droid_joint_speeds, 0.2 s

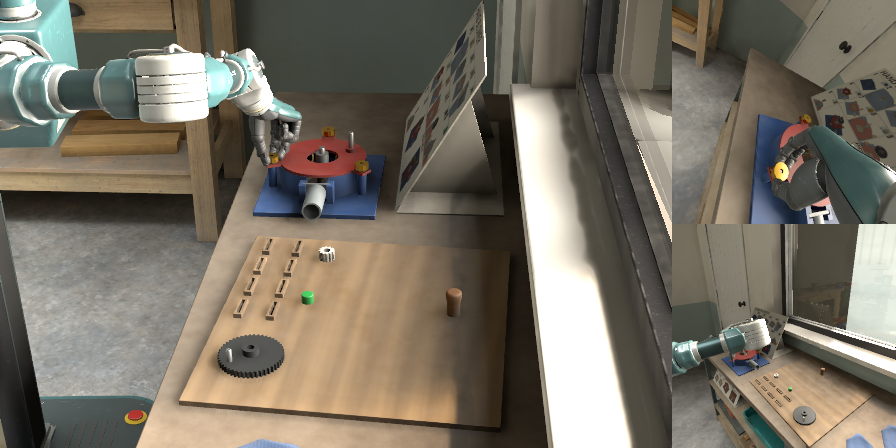R joints 103 31 -111 116 73 -40 37, 455 75 73, -2 0 -100, 53 85 0, 17, tips 14 30 124, 23 63 125, 6 62 125, -10 42 57, -22 42 51. Torso joints 601. Base. Camera 620 -1741 906, -2 88 -47, 100 1 -3

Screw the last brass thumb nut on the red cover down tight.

[-0.14, -0.22, 0.23, 0.27, -0.97, -1.15, 2.15, 0.97, 0.000, 0.000, 0.000, 0.000, 0.000, 0.000, 0.000, 0.000, 0.000, 0.000, 0.000, 0.000, 0.000, 0.000, 0.000, 0.000, 0.000, 0.000, 0.00]
